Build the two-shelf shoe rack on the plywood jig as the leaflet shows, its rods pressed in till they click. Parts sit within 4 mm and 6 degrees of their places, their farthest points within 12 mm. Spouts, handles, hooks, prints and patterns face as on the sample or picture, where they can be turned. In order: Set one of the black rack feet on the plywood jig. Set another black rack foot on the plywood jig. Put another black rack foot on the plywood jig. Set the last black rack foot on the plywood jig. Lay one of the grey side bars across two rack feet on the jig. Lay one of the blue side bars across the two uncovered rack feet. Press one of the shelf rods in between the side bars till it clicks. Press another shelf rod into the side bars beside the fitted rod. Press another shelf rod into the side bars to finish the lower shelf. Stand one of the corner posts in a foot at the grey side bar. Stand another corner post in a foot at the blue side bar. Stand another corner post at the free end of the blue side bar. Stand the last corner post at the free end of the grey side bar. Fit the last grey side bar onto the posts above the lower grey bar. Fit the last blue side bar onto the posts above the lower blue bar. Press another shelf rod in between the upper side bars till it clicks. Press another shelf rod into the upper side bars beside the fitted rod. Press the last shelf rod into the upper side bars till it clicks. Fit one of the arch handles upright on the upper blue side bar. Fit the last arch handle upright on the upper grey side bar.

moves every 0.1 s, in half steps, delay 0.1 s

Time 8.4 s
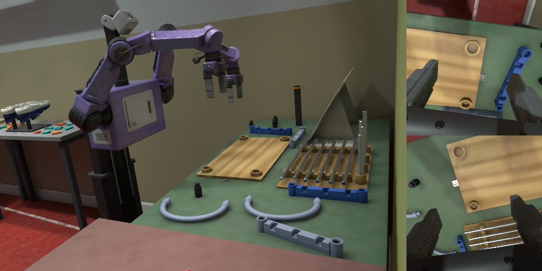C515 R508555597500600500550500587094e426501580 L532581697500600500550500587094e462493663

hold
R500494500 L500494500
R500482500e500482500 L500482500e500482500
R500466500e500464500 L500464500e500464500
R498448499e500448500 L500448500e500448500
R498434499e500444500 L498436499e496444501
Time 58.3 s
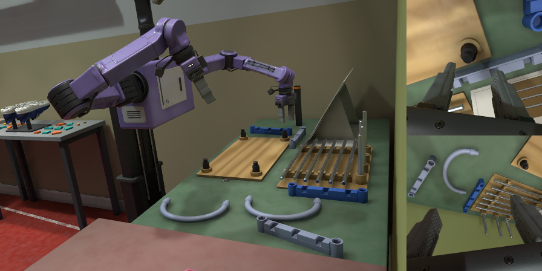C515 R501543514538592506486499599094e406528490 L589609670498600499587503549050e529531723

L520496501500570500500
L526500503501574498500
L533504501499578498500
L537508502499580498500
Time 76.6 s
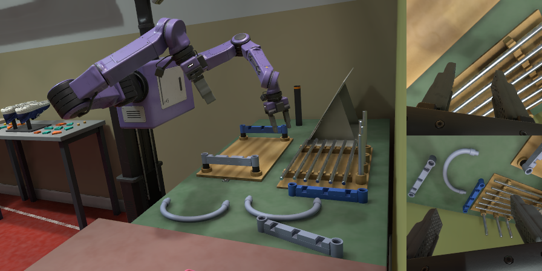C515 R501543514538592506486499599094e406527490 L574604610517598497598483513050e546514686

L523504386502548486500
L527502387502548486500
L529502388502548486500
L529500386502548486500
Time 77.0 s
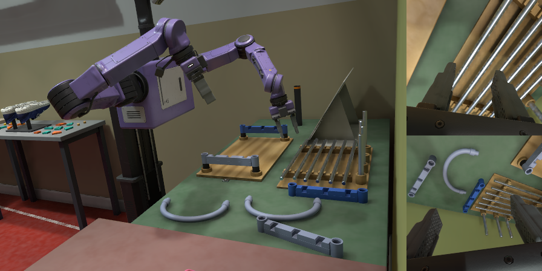C515 R501543514538592506486499599094e406528490 L578604591523597493596476486050e549517670

L529498386500548485500e500528417
L528496396500544485500e497530427
L526494412499536487500e496530439
L520494443498524491500
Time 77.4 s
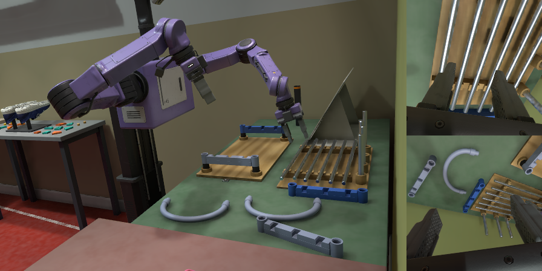C515 R501543514538592506486499599094e406528490 L582604573528595487587470462050e548521657

hold
hold
L502500499
hold
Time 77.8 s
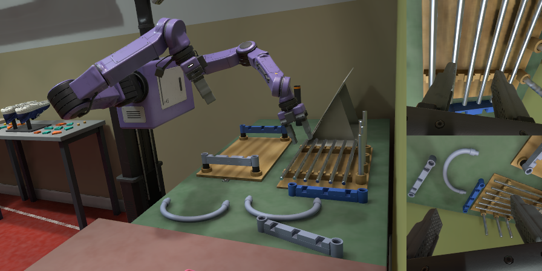C515 R501543514538592506486499599094e406528490 L583603570529595485585468458050e548523655

L500500500
L508506510501500498472
L521518531
L536530549
L547540563
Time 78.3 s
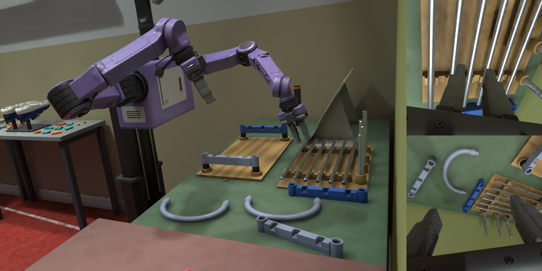C515 R501543514538592506486499599094e406528490 L584604571529594485584467458022e549523656

L551548564e510528540
L551558557500498500500e508536533
L545564541e506544516
L536570520e504550495
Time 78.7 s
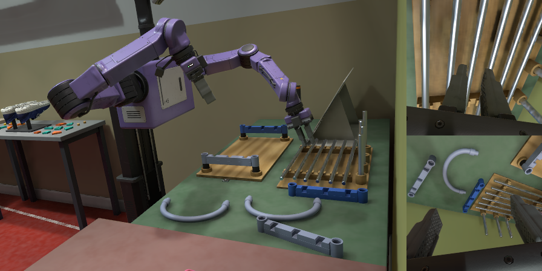C515 R501543514538592506486499599094e406528490 L593612582529594485584467458022e550527662

L528572504
L522572494
L519562491
L515550492
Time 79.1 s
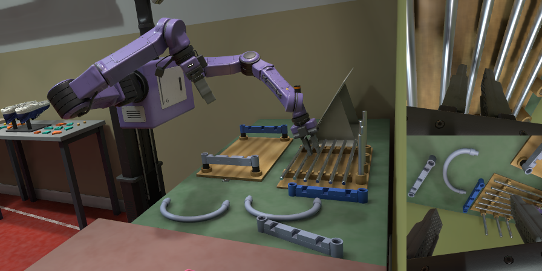C515 R501543514538592506486499599094e406527490 L599625583529595486585467458022e550537658

L512532495
hold
L502506501
hold
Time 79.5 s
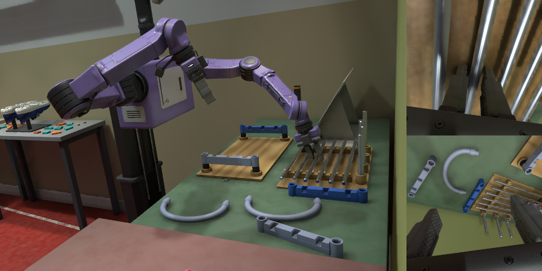C515 R501543514538592506486499599094e406527490 L600631583530594486585467458022e549540656

hold
hold
L500500500500500500478
hold
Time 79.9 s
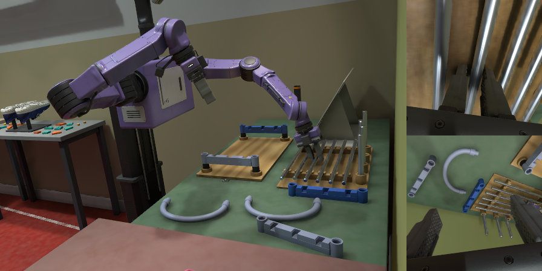C515 R501543514538592506486499599094e406527490 L600631583530594486585467458019e549540656

hold
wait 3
L500478500
L498456499
L488434497e507460521
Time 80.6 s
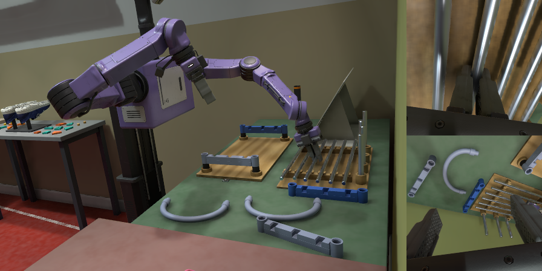C515 R501543514538592506486499599094e406527490 L600628583530594486585467458011e550538657

L476426498e505458526
L463412500
L454398508
L449390519
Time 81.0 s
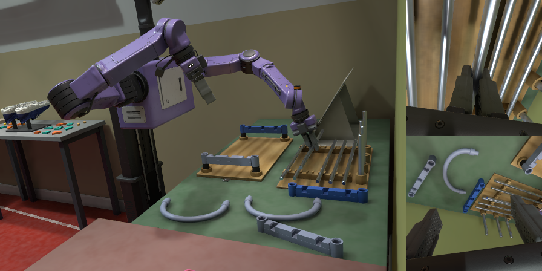C515 R501543514538592506486499599094e406528490 L596617582530594485585467458011e550532660

L450394530e494430559
L456410533e493446556
L464428532
L478456521
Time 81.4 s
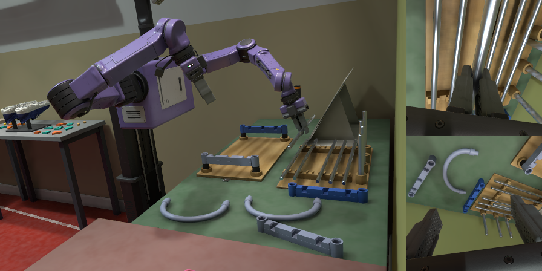C515 R501543514538592506486499599094e406528490 L588600587530594485584466458011e550520669

hold
L497494503
hold
hold
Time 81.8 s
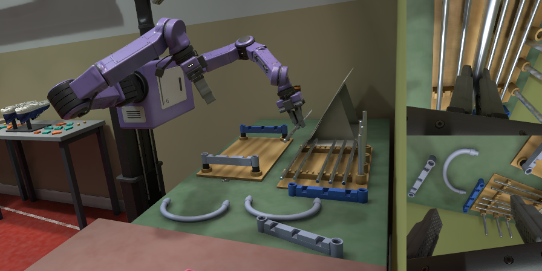C515 R501543514538592506486499599094e406528490 L586596589530594486585467458011e549517673

hold
B497500504
B489500517
B477499535
R496496507 L496496507 B466498551
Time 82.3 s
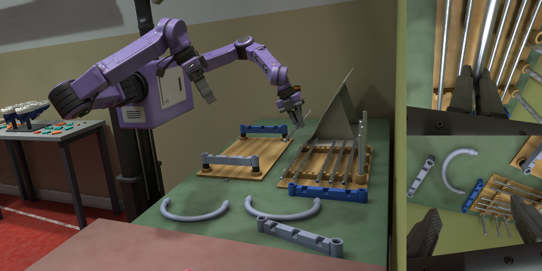C515 R502544515538592507484499599094e407528490 L586596592530595487586467460011e546517676

B460498560
B458498562
L498498501 B460498559
B467498549
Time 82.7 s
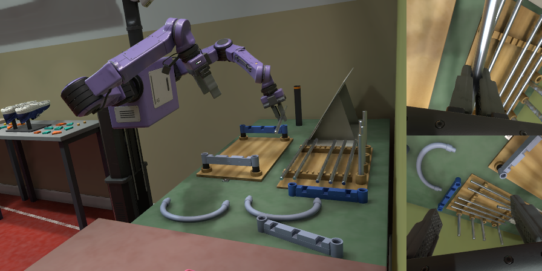C515 R503543538536592514465500594094e417528494 L571596629532594492592467477011e513517706

B477499534
B489500515
L505502495 B502500509
R505504495 B514500519
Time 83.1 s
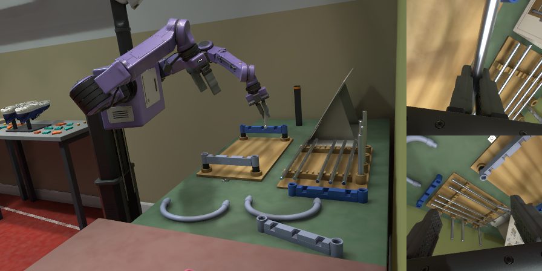C515 R502543547535592517457500591094e421528496 L562595644533594495593467485011e502517714

B524501537
R510502503 B533501552
L506504508 B540502562
R506500508 B545503569
